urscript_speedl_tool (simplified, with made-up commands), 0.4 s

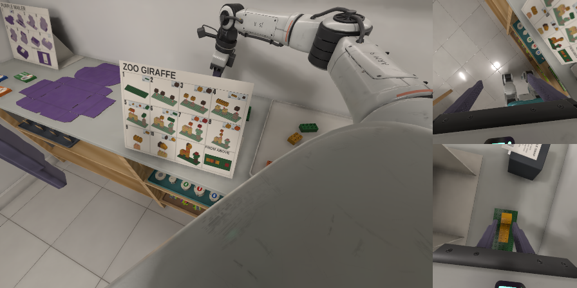R -12 395 608, -23 97 7, 26 -1 97, 42. L -277 205 61, 0 100 0, 80 0 60, 128. Base. Head -37 52. Camera 499, 0 78 62, 100 0 0

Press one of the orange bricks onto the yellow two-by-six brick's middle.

right: speedl(in_tool([-0.201, -0.043, -0.075, -0.02, -0.05, 0.14]), a=5)
right: rq_move(171)
left: speedl(in_tool([0.000, 0.000, 0.000, 0.00, 0.00, 0.00]), a=5)
left: rq_move(0)
set_base([0.000, 0.000, 0.000])
set_head([0.00, 0.00])
